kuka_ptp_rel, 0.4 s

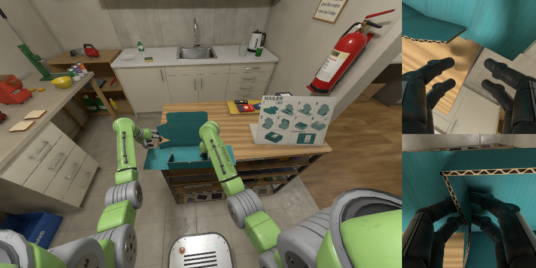R joints -15 -8 62 57 41 -126 -28, 538 -90 880, 18 -2 -98, 6 100 -1, 0, tips 18 -8 145, 18 6 145, -18 7 145, -18 -8 147. L joints 12 17 35 56 56 -109 -44, 665 228 895, 37 -28 -89, -25 89 -39, 42, tips 18 29 146, 18 -29 147, -18 -29 147, -18 28 146. Torso joints 704. Base. Head -6 48. Camera 106 -8 1549, 67 -7 -74, -10 -99 0

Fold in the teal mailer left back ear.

L: PTP_REL {A1 -0.46, A2 -11.55, A3 6.53, A4 8.72, A5 3.21, A6 -5.73, A7 1.80}
